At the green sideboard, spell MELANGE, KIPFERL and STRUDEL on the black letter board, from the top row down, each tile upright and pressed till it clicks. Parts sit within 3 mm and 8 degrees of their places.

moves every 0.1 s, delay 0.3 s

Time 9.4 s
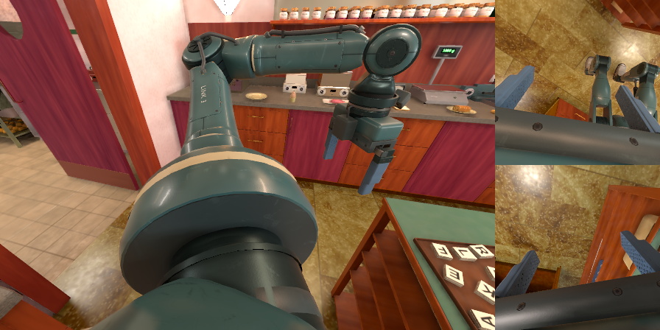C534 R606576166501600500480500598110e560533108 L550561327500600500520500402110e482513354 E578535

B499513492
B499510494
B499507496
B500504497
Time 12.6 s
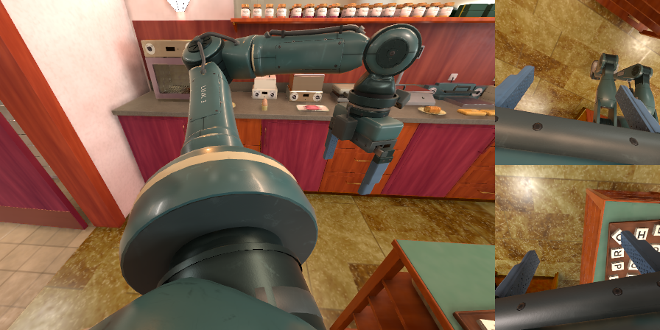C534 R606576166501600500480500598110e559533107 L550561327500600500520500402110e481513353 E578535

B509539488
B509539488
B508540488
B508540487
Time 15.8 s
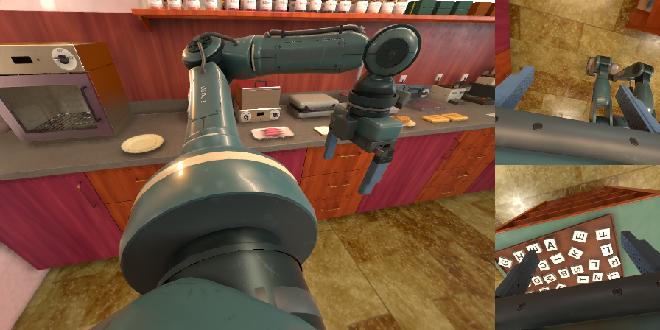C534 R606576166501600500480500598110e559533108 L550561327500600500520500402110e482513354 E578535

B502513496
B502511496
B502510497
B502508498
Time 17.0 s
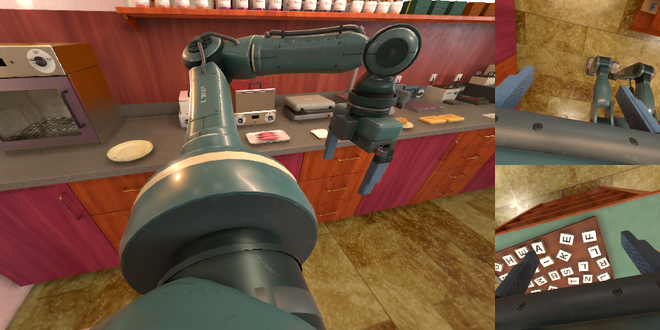C534 R606576166501600500480500598110e559533109 L550560327500600500520500402110e482513356 E578535

B512517492
B514520490
B516523489
B518526487
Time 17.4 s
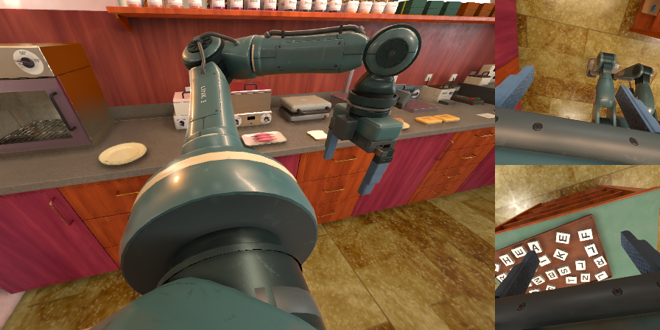C534 R606576166501600500480500598110e559533109 L550560327500600500520500402110e482513356 E578535

B520528486
B521530485
B522532484
B524534483
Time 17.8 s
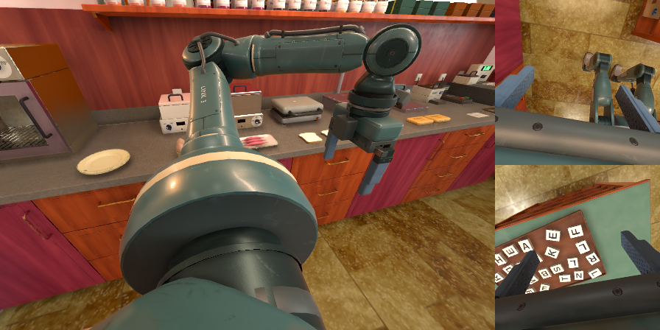C534 R606576166501600500480500598110e559533107 L550560327500600500520500402110e480513354 E578535

B526536482
B526537482
B526537481
B527538481
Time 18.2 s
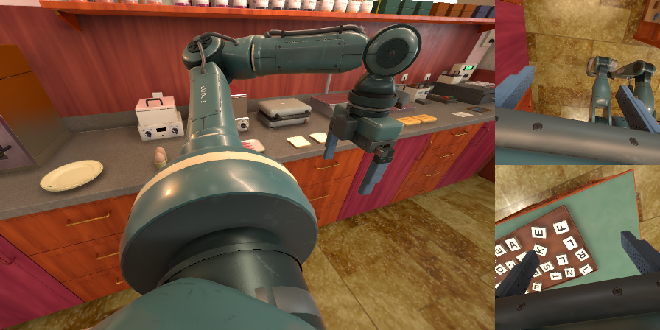C534 R606576166501600500480500598110e559533107 L550560327500600500520500402110e480513353 E578535

B527538481
B527538481
B527538481
B526537482
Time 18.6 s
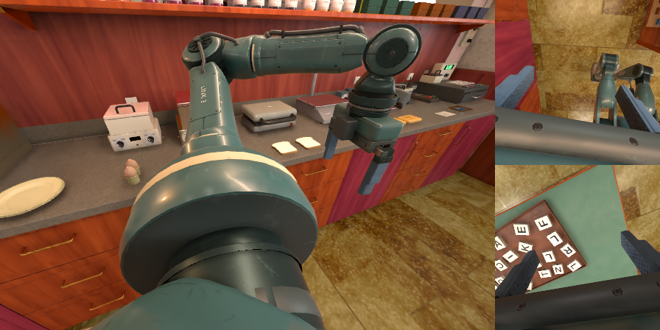C534 R606576166501600500480500598110e559533107 L550560327500600500520500402110e480513353 E578535

B525536482
B524534483
B523533484
B522531485
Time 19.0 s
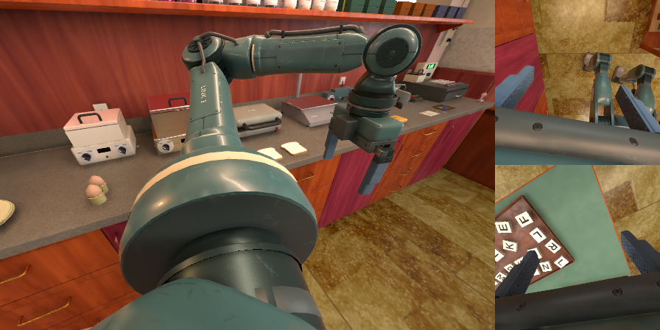C534 R606576166501600500480500598110e559533107 L550561327500600500520500402110e480513353 E578535

B521529486
B519526487
B516523488
B514520489
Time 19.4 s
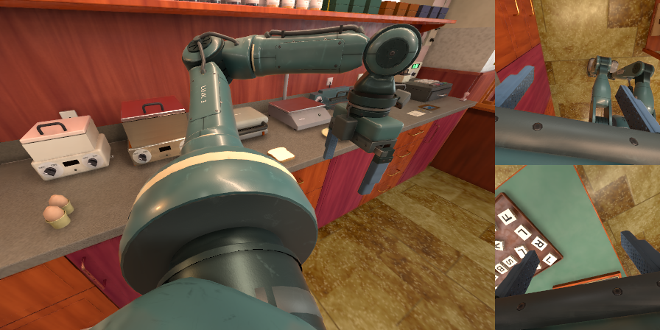C534 R606576166501600500480500598110e559533107 L550561327500600500520500402110e480513354 E578535

B512518491
B510515493
B508511495
B505507496
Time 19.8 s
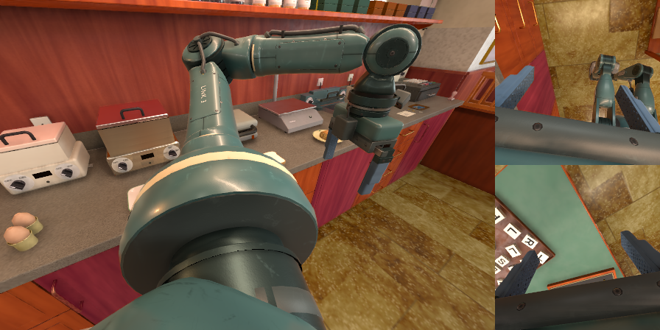C534 R606576166501600500480500598110e559533109 L550561327500600500520500402110e482513355 E578535

B503504498
hold
hold
hold
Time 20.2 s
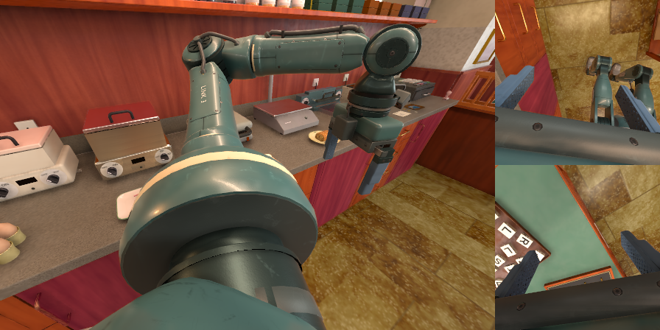C534 R606576166500600500480500598110e559533108 L550561327499600500520500402110e482513355 E578535

E499500
E490501
E473501
E449502
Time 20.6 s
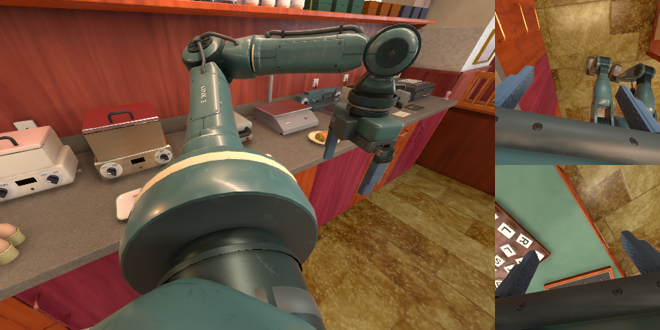C534 R606576166501600500480500598110e559533109 L550561327500600500520500402110e482513356 E578535

E422503
E397504
E375505
E356506
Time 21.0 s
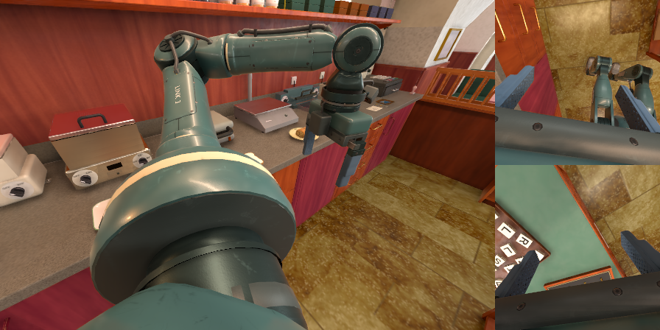C535 R614576181501600500467500594110e575533118 L536560333500600500533500406110e465513352 E570535

E341506
E330506
E325506
E324507
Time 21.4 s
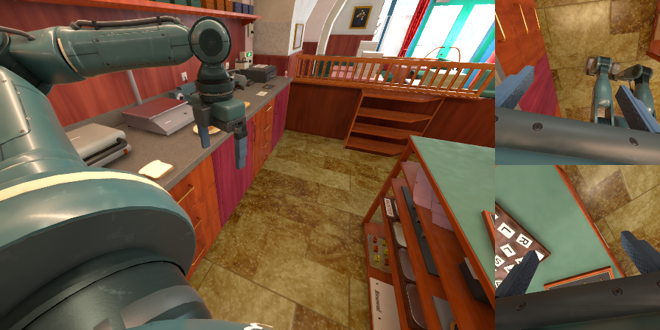C536 R621575248501600500423500564110e621533173 L476560337500600500577500437110e405512316 E539537

E329507
E339506
E353505
E371505
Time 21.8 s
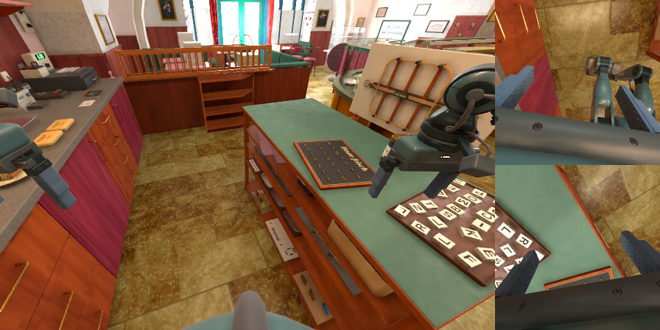C538 R574575326500600500400500493110e625532272 L408559291500600500600500508110e371512226 E495538

E393504
E419503
E446502
hold
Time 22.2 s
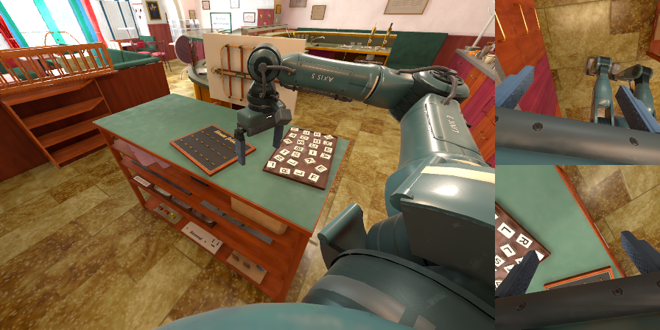C539 R501574352500600501424500435110e575531338 L388559224500600500576500565110e397511150 E459539

hold
hold
hold
hold
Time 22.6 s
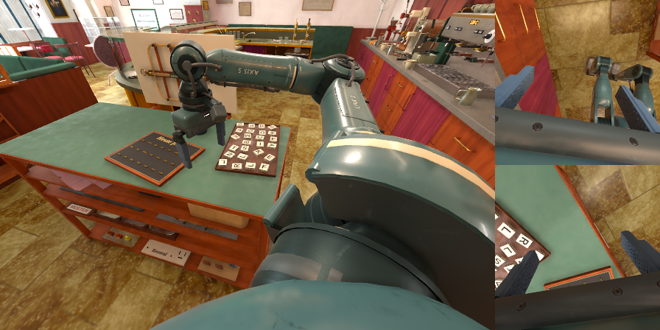C539 R473574349500600501441500419110e547531353 L392559199500600500558500581110e418511129 E445540

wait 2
R500502500 L500502500
R500507500e500507500 L500508500e500508500
R500516500e500516500 L500516500e500516500
R500522500e500522500 L500522500e500521500
R500526500e500523500 L500525500e499523499
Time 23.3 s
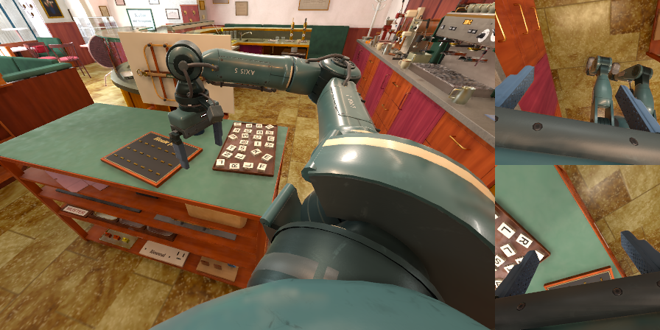C540 R472574349500600501442500419110e546531353 L393559198500600500558500582110e418511128 E445540

R500524500e500521500 L500523500e499522500
R500521500e500520500 L500521500e500520500
R500518500e500519500 L500519500e500519500
R500515500e500518500 L500516500e501517500
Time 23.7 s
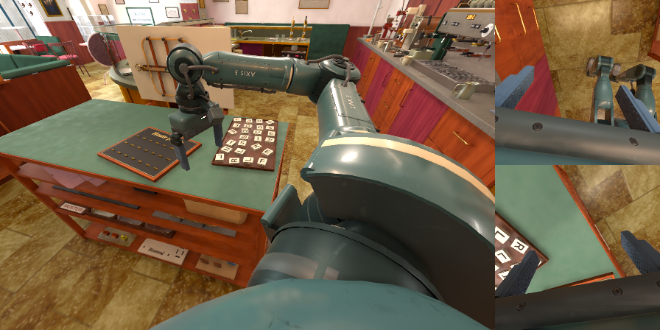C540 R472576349500600500442500419110e546532353 L393560198500600500558500582110e418512128 E445540

R500509500e499514500 L500509500e501513501
hold
hold
hold
